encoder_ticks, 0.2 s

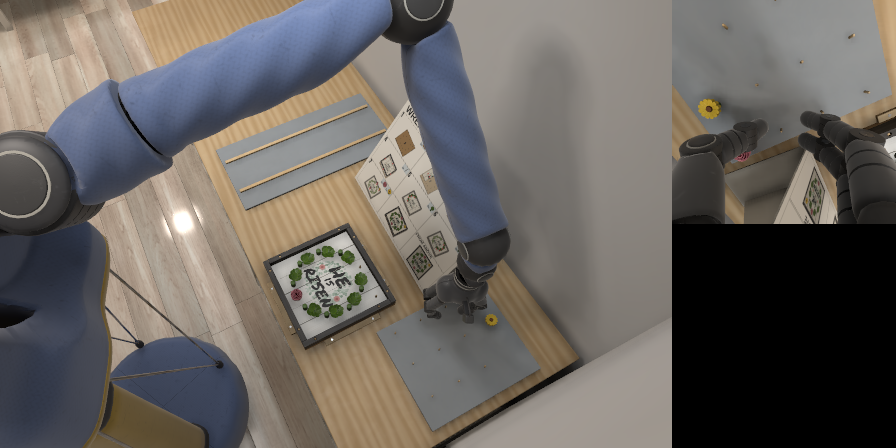R joints 128 64 109 100 35 7 22, 32 -912 72, 0 1 -100, 14 99 1, 38, tips 0 -31 177, 15 29 178, -15 30 178. Torso joints 851. Base. Camera -342 -615 1187, 50 -3 -87, -9 -100 -2
3506,2781,3284,3187,2444,2132,2303,38,0,-31,177,15,29,178,-15,30,178,851,0,0,2048

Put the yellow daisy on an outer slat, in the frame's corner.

3506,2815,3269,3093,2461,2183,2330,38,0,-32,177,15,30,178,-15,29,178,851,0,0,2048
